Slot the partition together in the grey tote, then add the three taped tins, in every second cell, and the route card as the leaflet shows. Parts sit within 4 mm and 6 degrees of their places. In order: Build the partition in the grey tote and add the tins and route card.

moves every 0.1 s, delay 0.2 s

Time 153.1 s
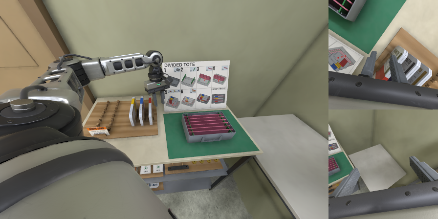C543 R619486239554550568584460462110e591502144 L491592360508598484411500455030e424538333 E542543

L460500515500518501500
L468502512500514501500
L478503508500509500500
L489503504500505500500
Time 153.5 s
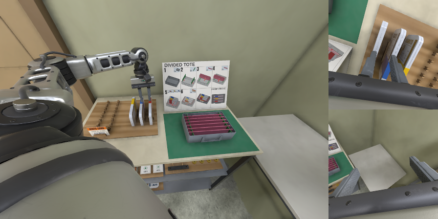C543 R619486239554550568584460462110e591502144 L473591366503598483402500481030e417535328 E542543

hold
hold
L500500500
L500501500
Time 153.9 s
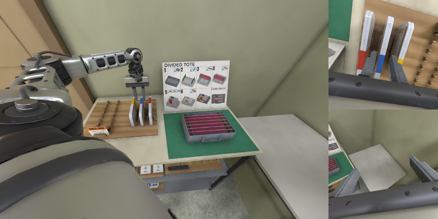C543 R619486239554550568584460462110e591502144 L467592368502598482400500490030e415535327 E542543

L500507500
L500513500
L500516500501501500500
L500516500
L499516500500500500500
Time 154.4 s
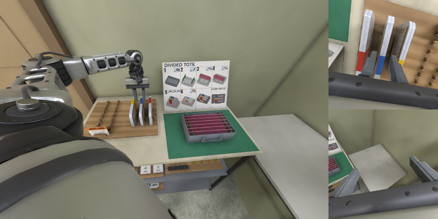C543 R619486239554550568584460462110e591502144 L467595368502598482401500490030e415535327 E542543

L500516500
L500515500
L500512500
L500506500
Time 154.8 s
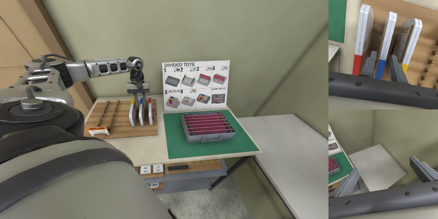C543 R619486239554550568584460462110e591502144 L467603368501598482400500491030e416537328 E542543

hold
hold
L500500500500500500470
hold
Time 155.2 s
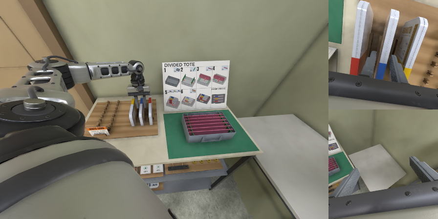C543 R619486239554550568584460462110e591502144 L467605368501598483400500491030e416537328 E542543

hold
hold
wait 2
L500492500
L500482500
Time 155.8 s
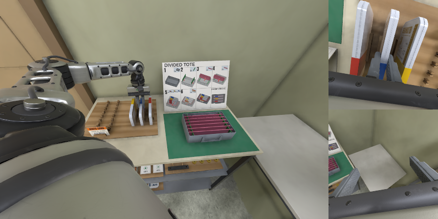C543 R619486239554550568584460462110e591502144 L467605368501598483400500491014e416537328 E542543

L500470500
L501462500
L500455500
L501452500
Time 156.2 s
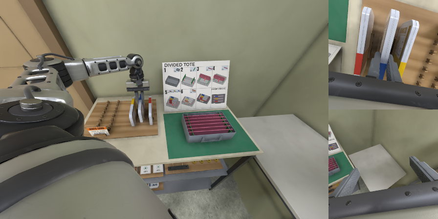C543 R619486239554550568584460462110e591502144 L467596368502598483400500491014e415536327 E542543

L505457499500498500500e502492504
L511466498500495500500
L519474497500491500500
L526480496500487500500
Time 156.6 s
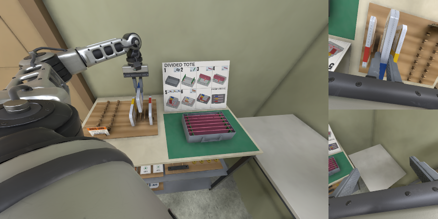C543 R619486239554550567584460462110e591502144 L469577368502599483401500488014e416533328 E542543

L532485495500484500500
L535489494500482500500
L536494493500482500500
L536497494500482499500
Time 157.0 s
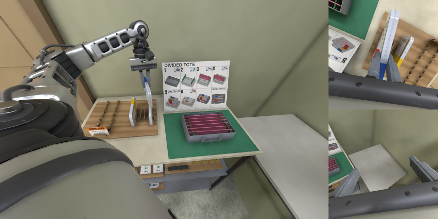C543 R619486239554550567584460462110e591502144 L480569366505599484405500468014e421532331 E542543

L536499494500481499500
L536500494500481500500
L537502494500482500500
L536503494500482500500
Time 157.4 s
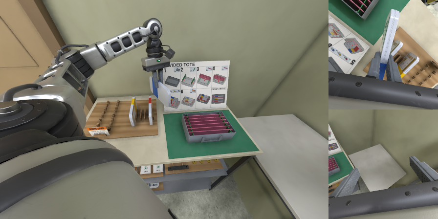C543 R619486239554550567584460462110e591502144 L496568364510599486418500443014e429533336 E542543

L536504494500481499500
L536505494500481499500e521501506
L536507495500482500500e524500506
L535507495500482500500
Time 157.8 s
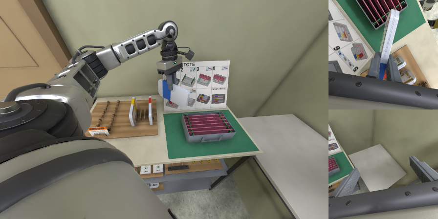C543 R619486239554550567584460462110e591502144 L512570361513598489436500423014e439535339 E542543

L535508494500482500500
L535509494500482500500
L536510494501482500500
L536511494501481500500
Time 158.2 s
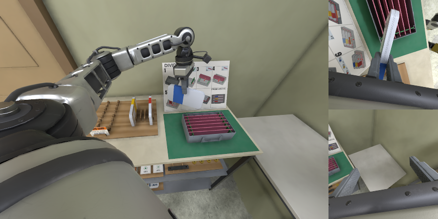C543 R619487239554550567584460462110e591502144 L527573359515599493459499409014e450536342 E542543

L535513494500481499500
L535515495500482499500
L534517495500482500500
L532519495500483500500
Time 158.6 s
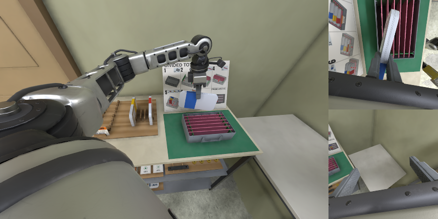C543 R619487239554550567584460462110e591502144 L542579356517599498486500401014e462538342 E542543

L524519496501488500500
L514516497501493500500
L506510499500497499500
hold
